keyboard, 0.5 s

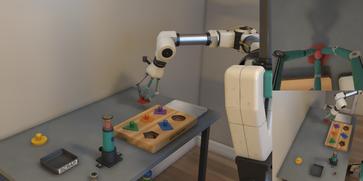R 34 574 1416, -32 89 31, 92 23 30, 15, tips 0 -12 199, 13 8 199, -13 8 199. Base. Camera 1425, 0 36 93, 100 0 0

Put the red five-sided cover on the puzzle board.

> d8 r15 s112 q11 x15
